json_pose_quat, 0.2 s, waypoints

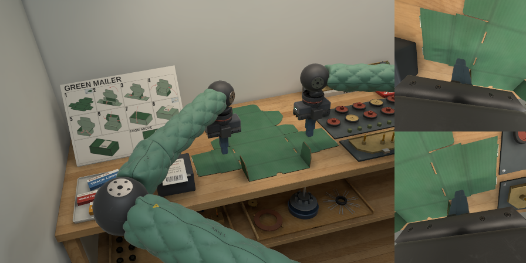R 772 -94 61, -1 0 -100, -17 -99 0, 0. L 825 209 61, -1 0 -100, -17 -99 0, 0. Base. Camera -68 590 777, 80 -26 -55, -37 -92 -10
{"right": {"position": [0.772, -0.094, 0.061], "rotation": [0.002, -0.996, 0.085, 0.003], "gripper": 0.000}, "left": {"position": [0.825, 0.209, 0.061], "rotation": [0.002, 0.996, -0.085, -0.003], "gripper": 0.000}, "base": [0.000, 0.000, 0.000]}

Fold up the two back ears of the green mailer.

{"right": {"position": [0.817, -0.114, 0.055], "rotation": [0.001, -0.996, 0.085, 0.001]}, "left": {"position": [0.874, 0.212, 0.056], "rotation": [0.001, 0.996, -0.084, -0.001]}}
